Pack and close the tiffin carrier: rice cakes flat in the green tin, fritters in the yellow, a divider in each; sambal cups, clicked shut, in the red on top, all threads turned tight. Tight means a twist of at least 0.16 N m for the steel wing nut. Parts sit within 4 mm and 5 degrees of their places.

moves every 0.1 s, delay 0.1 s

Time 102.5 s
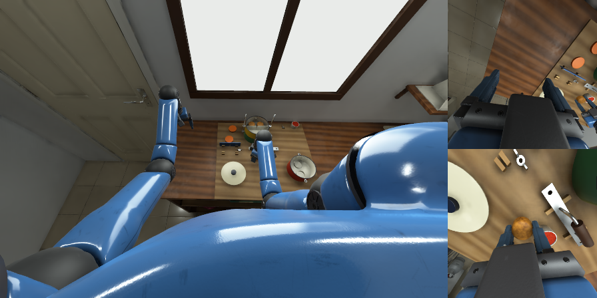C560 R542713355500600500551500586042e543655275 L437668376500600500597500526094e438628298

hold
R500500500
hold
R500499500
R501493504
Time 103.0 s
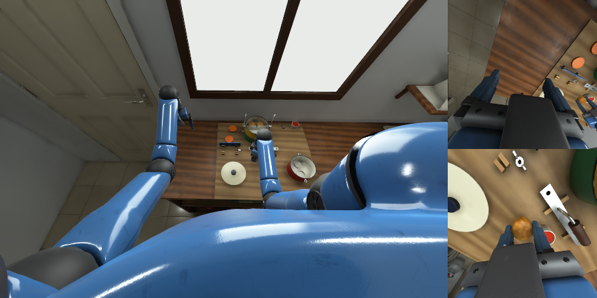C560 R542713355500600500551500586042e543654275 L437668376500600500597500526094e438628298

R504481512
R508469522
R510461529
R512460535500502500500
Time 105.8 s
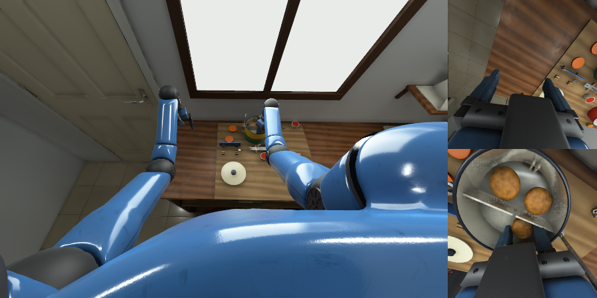C560 R555704397500600500581500559045e548636318 L437668376500600500597500526094e438628298

hold
hold
R500492500
R500484500
R500478500
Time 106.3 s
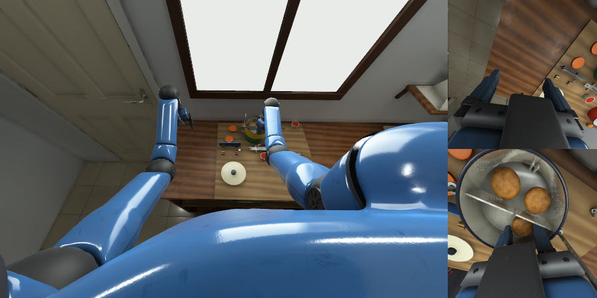C560 R555700397500600500581500559045e548636317 L437668376500600500597500526094e438628298

R500476499
R500477499
R501480499
R505486494500502500500
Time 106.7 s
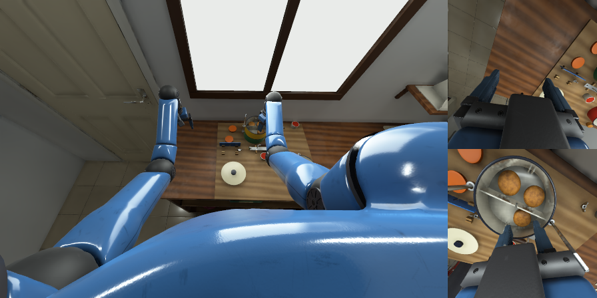C560 R555691397500600500581500559045e548636317 L437668376500600500597500526094e438628298

R509493488500506500500
R516499479500510500500
R522502471500513500500
R528505463500516500500
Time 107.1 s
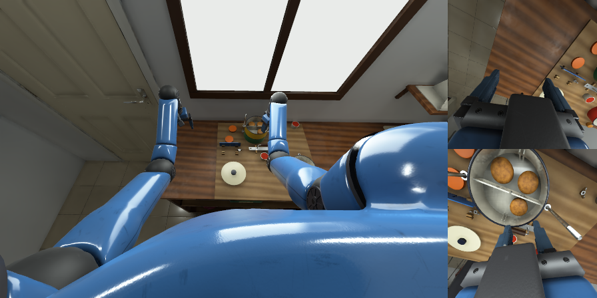C560 R560689390500600500587500549045e549639312 L437668376500600500597500526094e438628298

R532506458500519500511
R533507456500521500500
R534508455500521500500
R534509455499520500500
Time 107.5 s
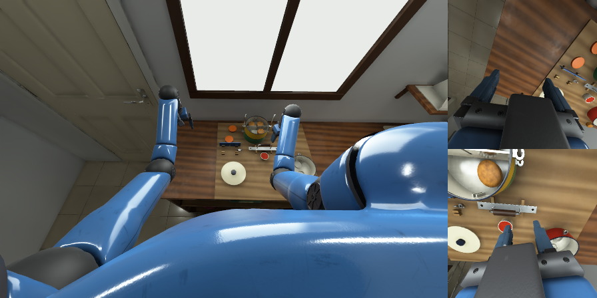C560 R576692369500600501598500518057e553649294 L437668376500600500597500526094e438628298

R534509455499520500500
R534508455500521500500
R534508455500521500500
R534508456499521500500
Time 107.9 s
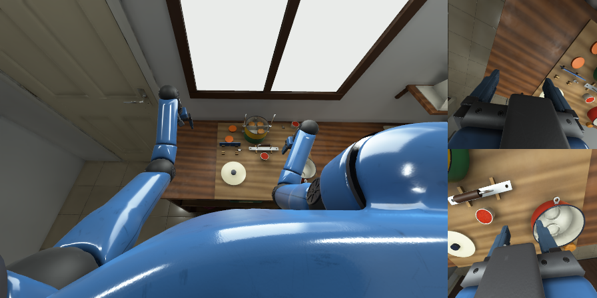C560 R591696349499600501599501486057e554653280 L437668376500600500597500526094e438628298

R534508456499520499500
R534508455499520499500
R534508455499521500500
R534508455500521500500
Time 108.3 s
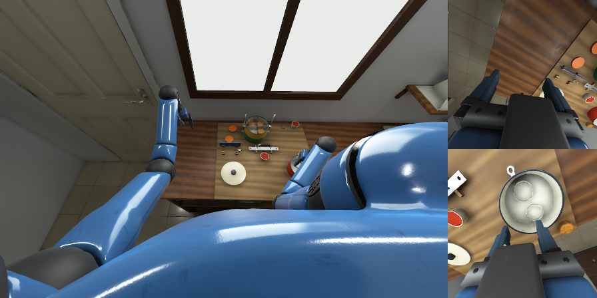C560 R606700330499600500590501456057e553654272 L437668376500600500597500526094e438628298

R534508456500520499500
R533508457499520499500
R531509460499519499500
R527511467500515499500
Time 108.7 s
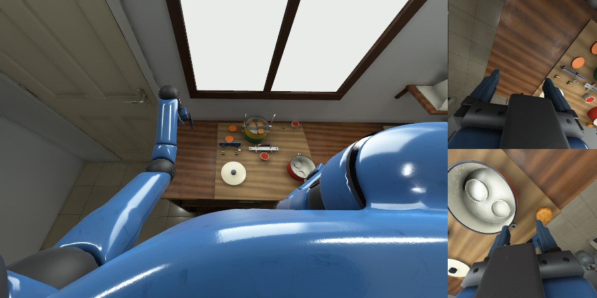C560 R621703311500600501572501431056e554655268 L437668376500600500597500526094e438628298

R521512475500511500500
R513512485499507500500
R506512493499503499500
R502507498
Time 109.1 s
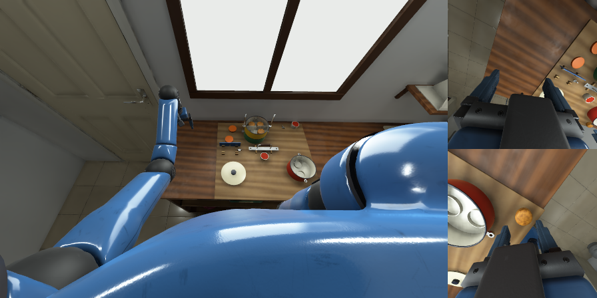C560 R626708304500600501564501423056e555655267 L437668376500600500597500526094e438628298

R500502499
R500500500500500500500
hold
R500501500
R500507500500501500500
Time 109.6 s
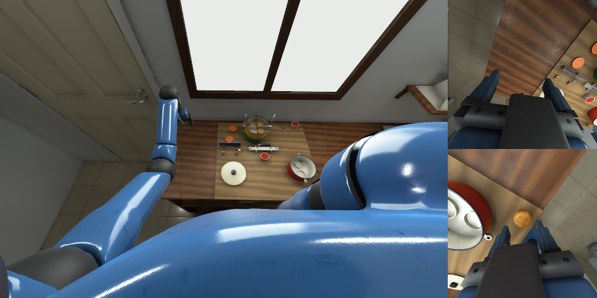C560 R627710303500600500564500423056e555655267 L437668376500600500597500526094e438628298

R500514500
R500518499
R500520499
R500519500
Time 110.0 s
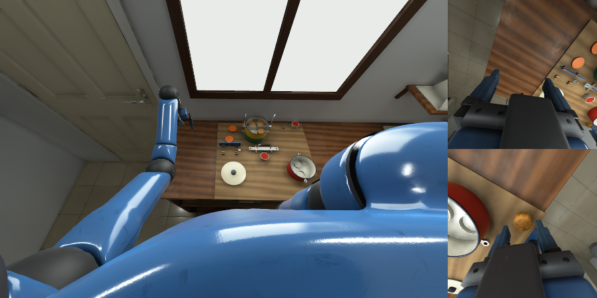C560 R627716303500600500563500422056e555655267 L437668376500600500597500526094e438628298

R500515500
R500508500
hold
hold
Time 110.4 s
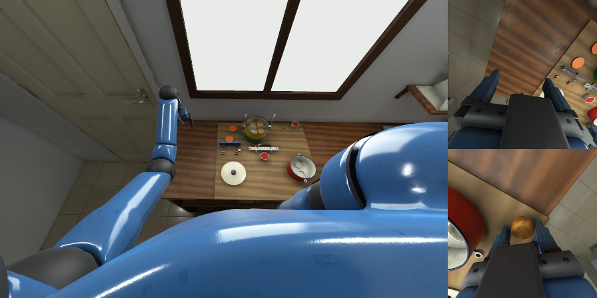C560 R627722303500600500563500422056e556654267 L437668376500600500597500526094e438628298

R500500500500500500484
hold
hold
hold
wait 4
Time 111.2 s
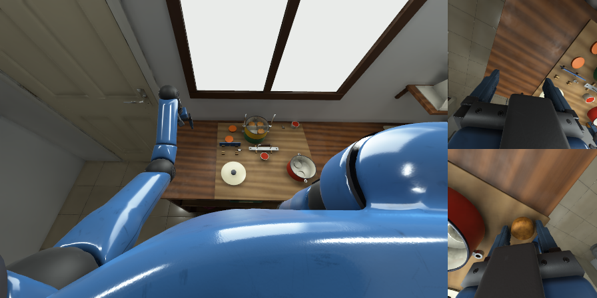C560 R627722303500600500563500422045e556654267 L437668376500600500597500526094e438628298

hold
hold
hold
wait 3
R500491500
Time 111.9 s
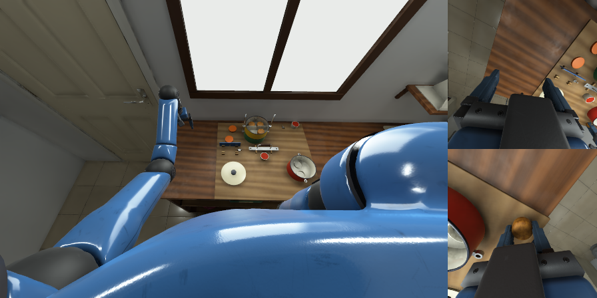C560 R627722303500600500563500422041e556654267 L437668376500600500597500526094e438628298

R500482500
R499472500
R498465501
R493465507
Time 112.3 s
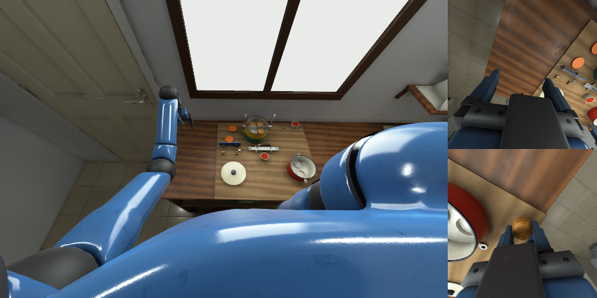C560 R627712303500600500563500422041e555655267 L437668376500600500597500526094e438628298

R486469515499499501500
R476476527499498501500
R468482536500497500500
R462487541500496500500
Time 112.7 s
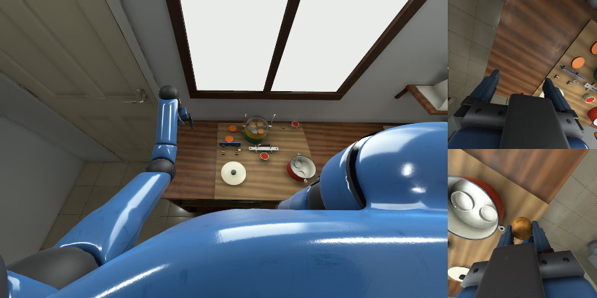C560 R619700312500600500565500424041e553655268 L437668376500600500597500526094e438628298

R461490542500496500500
R461492542501497501500
R461492542501497501500
R460492543500497501500
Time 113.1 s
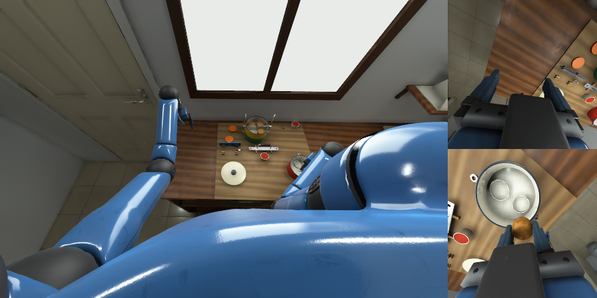C560 R604696328501600500568499427041e551655270 L437668376500600500597500526094e438628298

R461492543500497501500
R461492543501496501500
R461491543501496500500
R460491543500497500500
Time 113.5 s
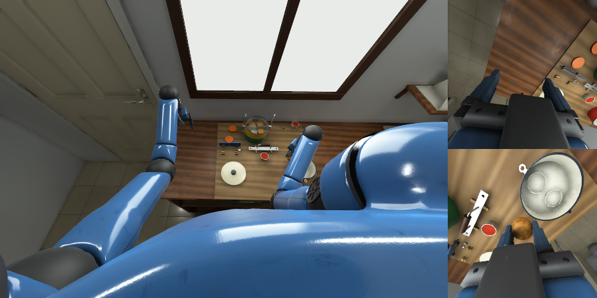C560 R584692349500600500573500431041e551653280 L437668376500600500597500526094e438628298

R460491543500497501500
R461491544501496501500
R461492544501496501500
R461492543500497500500
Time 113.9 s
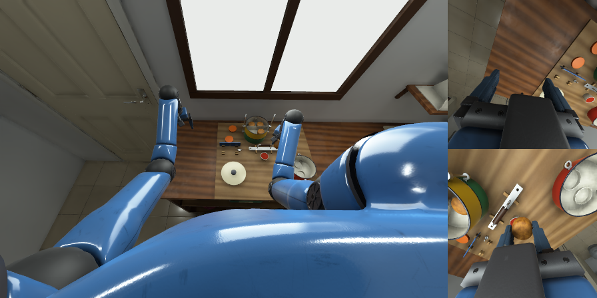C560 R567688368500600499576499435041e550649295 L437668376500600500597500526094e438628298

R461491543500497500500
R461491542501497501500
R463493540501497501500
R468497534501497500500
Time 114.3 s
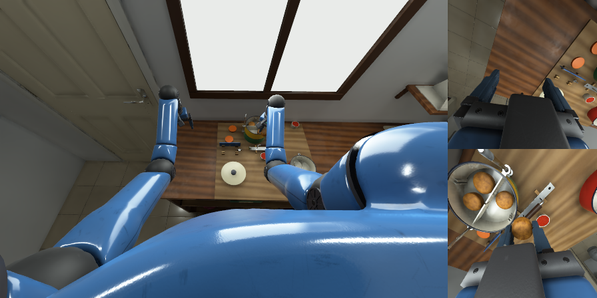C560 R550685386500600499579499439041e545641310 L437668376500600500597500526094e438628298

R475501527501497500500
R485506517
R494509508
R499506502
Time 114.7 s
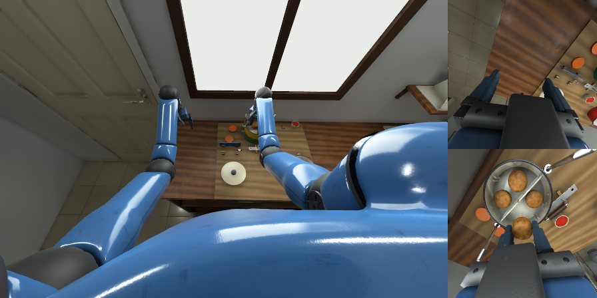C560 R540686396500600499581499441041e542636317 L437668376500600500597500526094e438628298

hold
R500500499
hold
hold
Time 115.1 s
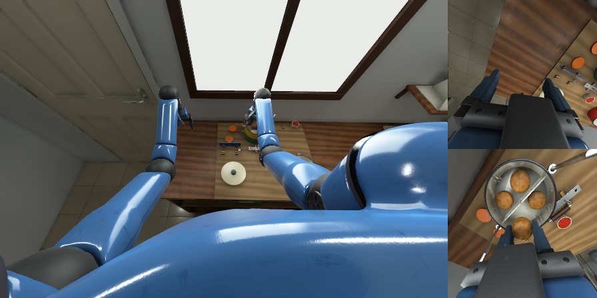C560 R540688397500600500581500441041e542636317 L437668376500600500597500526094e438628298

hold
R501507500
R501515499
R501520499
R501522500
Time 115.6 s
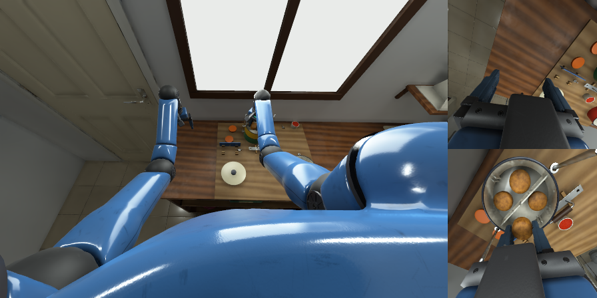C560 R540692397500600500581500441041e542637317 L437668376500600500597500526094e438628298

R500522500
R499520500
R499516500
R499510501500500500504
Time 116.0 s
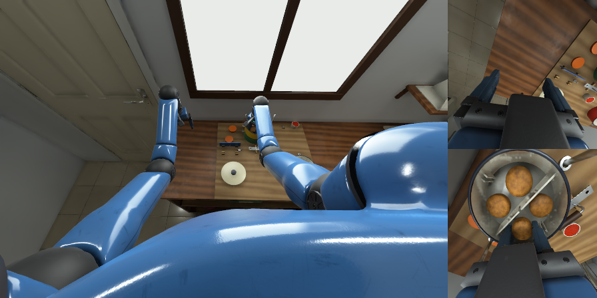C560 R540702397500600500581500441041e542636317 L437668376500600500597500526094e438628298

R499505500
hold
hold
hold
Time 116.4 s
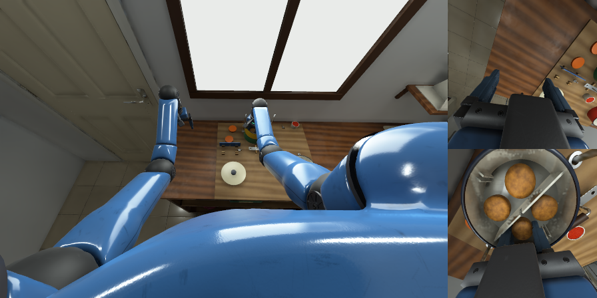C560 R540704397500600500581500441045e542636318 L437668376500600500597500526094e438628298

hold
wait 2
R500492500
R500485500
R500479500
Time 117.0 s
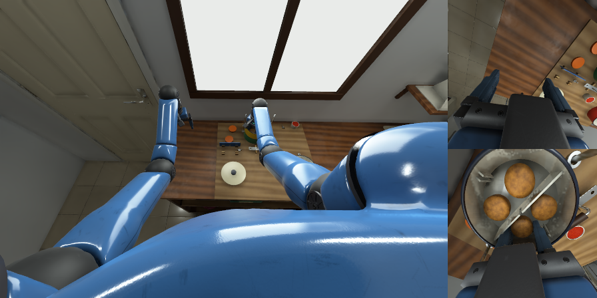C560 R540701397500600500581500441045e542636317 L437668376500600500597500526094e438628298

R500477499
R500480500500498500500
R500484500500496500500
R501484500500491500500
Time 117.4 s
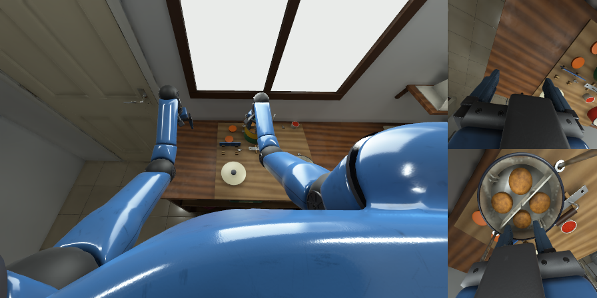C560 R540693397500600500582500443045e542636317 L437668376500600500597500526094e438628298

R500484499500485500485
R496485498500481500500
R490488497500477500500
R483493494499472500500
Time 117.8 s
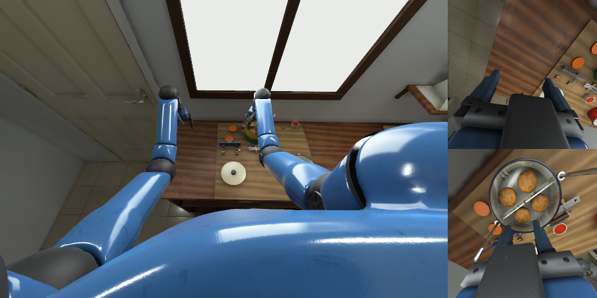C560 R539686396500600500593500464032e541637317 L437668376500600500597500526094e438628298

R475499491499468500500
R470503490500465500500
R467507489500464500500
R466509488500464500500
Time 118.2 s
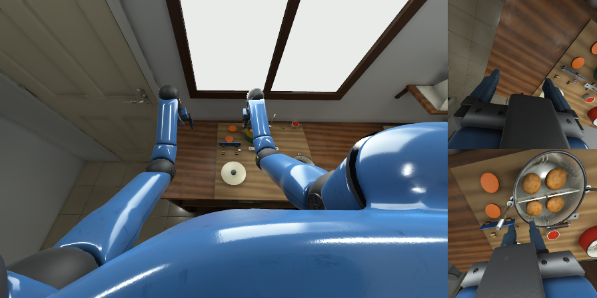C560 R527686393500600500599500514030e536639313 L437668376500600500597500526094e438628298

R466509488500464500500
R466510488500464501500
R467512488500465501500
R470514489500465500500
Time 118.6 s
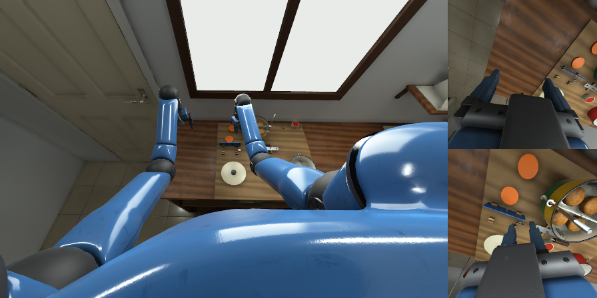C560 R512691387500600500577500564030e530641310 L437668376500600500597500526094e438628298

R473515490500464500500
R478518492500465500500
R483521494500467500500
R489521496500472501500
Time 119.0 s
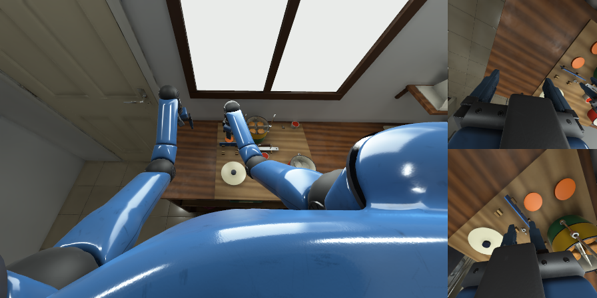C560 R501698383501600500534500594030e527641308 L437668376500600500597500526094e438628298

R495519498500478501500
R499515499500485500500
R500509500500490500500
R500504500
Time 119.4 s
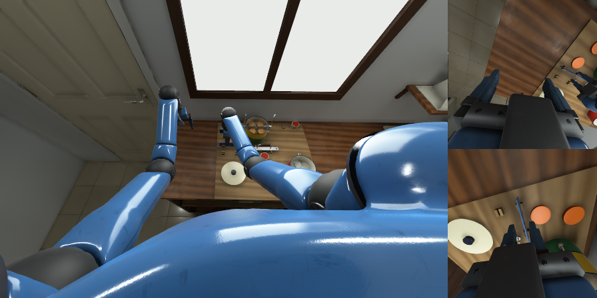C560 R499706383500600499504501600030e526641308 L437668376500600500597500526094e438628298

hold
hold
hold
hold
R500505500
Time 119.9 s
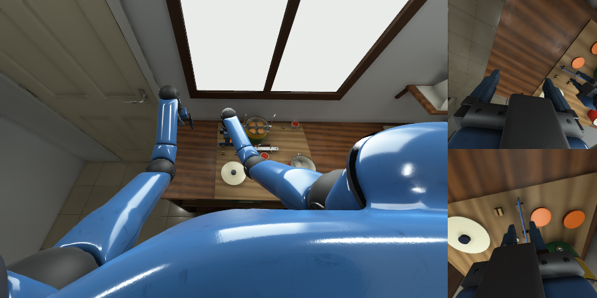C560 R499707383500600499502501600030e526641308 L437668376500600500597500526094e438628298

R499510500501500500500
R499514500
R499516499
R500514500
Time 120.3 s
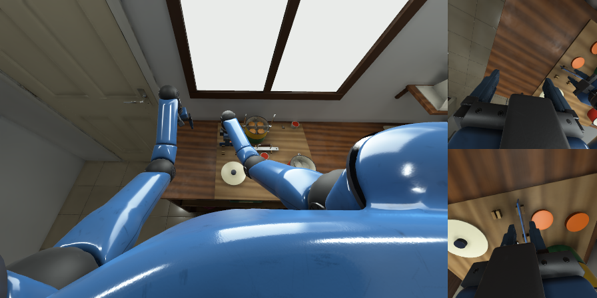C560 R499713383500600500502500600030e526640308 L437668376500600500597500526094e438628298

R500511500
hold
hold
hold
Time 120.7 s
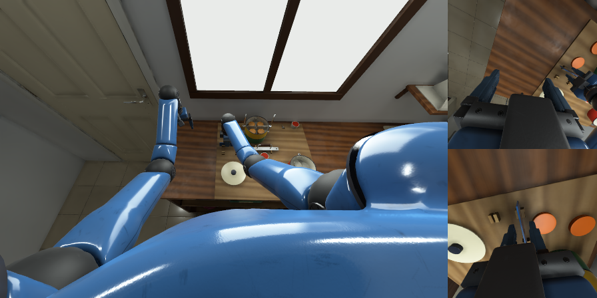C560 R499716383500600500502500600030e526640309 L437668376500600500597500526094e438628298

R500500499500499500470
R500500500
hold
hold
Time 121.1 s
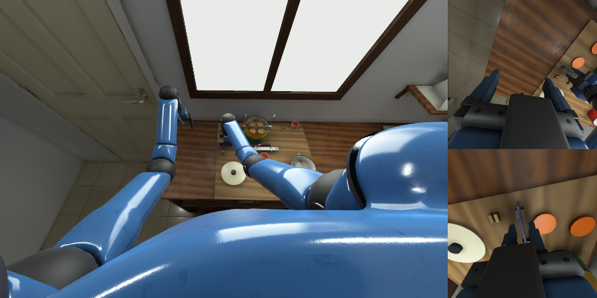C560 R499716383500600500501500600013e526640309 L437668376500600500597500526094e438628298

hold
hold
hold
hold
R500492500
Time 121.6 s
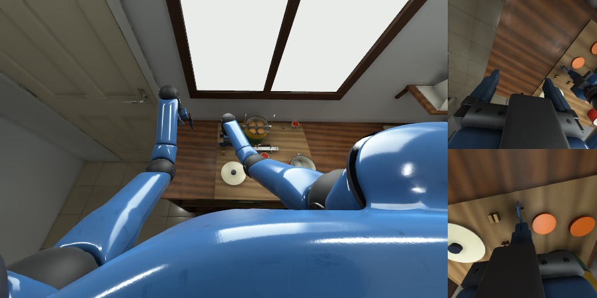C560 R499716383500600500501500600002e526640309 L437668376500600500597500526094e438628298

R502484500500501500500
R508480500501505500500
R515478500501510501500
R524476500502516501500
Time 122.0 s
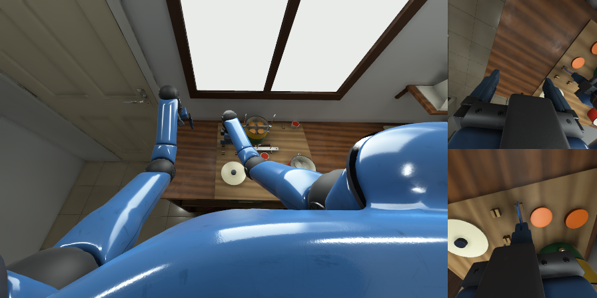C560 R501709383500600501506499600002e527641307 L437668376500600500597500526094e438628298

R531473501502521501500
R538469501502525502500
R542466501503528502500
R544465501503529501500
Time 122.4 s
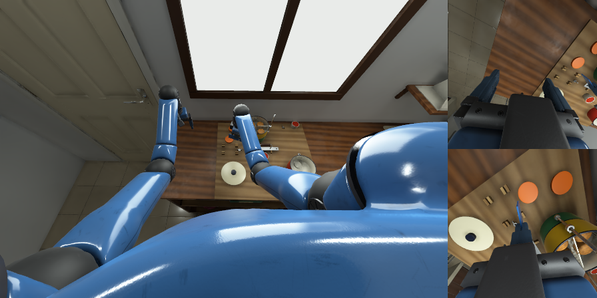C560 R516696383498600505539496592002e533645303 L437668376500600500597500526094e438628298

R544464502503529501500
R543466505503530501500
R541470509502531502500
R535480518500531502500
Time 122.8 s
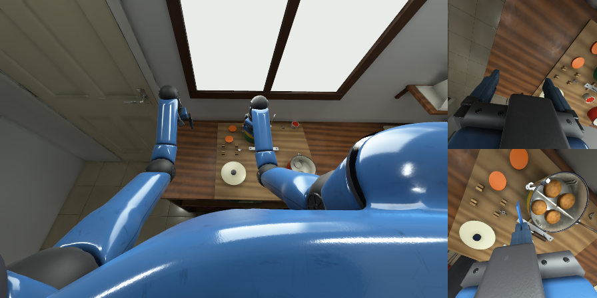C560 R537680386499599511579494560002e541645303 L437668376500600500597500526094e438628298

R528490526497531501500
R520501534496529501500
R512508538495526501500
R507511535495522501500
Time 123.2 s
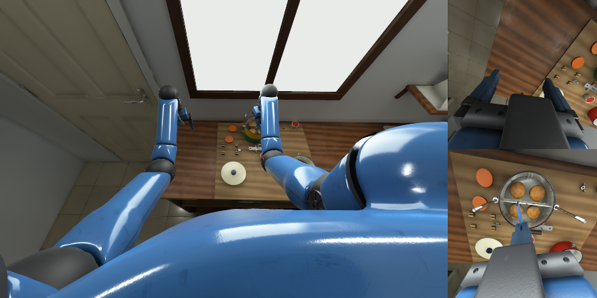C560 R546679400501600505598498521002e544635318 L437668376500600500597500526094e438628298

R503510529497517501500
R501507520498512501500
R501504512499507501500
R500502506500503500500
